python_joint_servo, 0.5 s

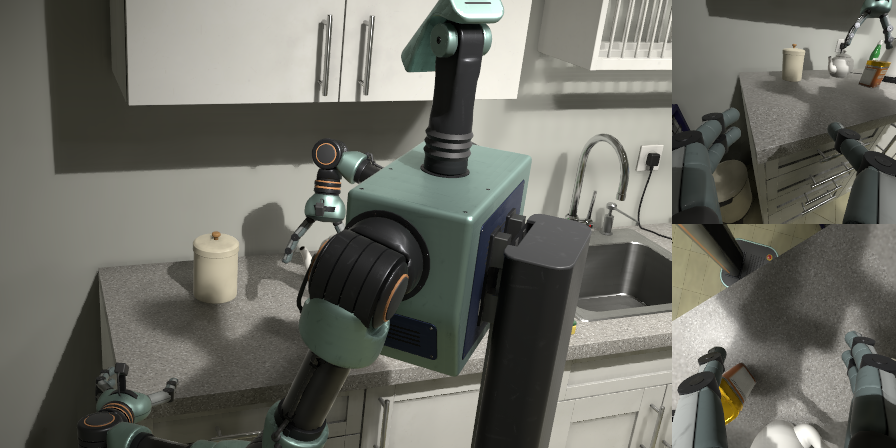R joints 16 51 92 70 -112 -11, 441 -438 179, -10 29 -95, 95 31 -1, 126, tips 0 -75 146, 12 74 147, -12 74 147. L joints 12 1 70 84 -67 -5, 564 36 86, 38 -91 -17, -92 -39 0, 98, tips 0 58 145, 12 -57 147, -12 -57 147. Torso joints 872. Camera -265 1072 950, 38 -84 -38, -90 -43 7
right.servo_j([0.285, 0.898, 1.598, 1.225, -1.952, -0.184])
right.gripper.move(0.126)
right.move_thumb(0.000, -0.075, 0.146)
right.move_index(0.012, 0.074, 0.147)
right.move_middle(-0.012, 0.074, 0.147)
left.servo_j([0.203, 0.026, 1.221, 1.471, -1.163, -0.089])
left.gripper.move(0.098)
left.move_thumb(0.000, 0.058, 0.145)
left.move_index(0.012, -0.057, 0.147)
left.move_middle(-0.012, -0.057, 0.147)
torso.move(0.872)

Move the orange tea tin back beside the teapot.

right.servo_j([0.305, 0.864, 1.609, 1.208, -1.955, -0.115])
left.move_index(0.012, -0.056, 0.147)
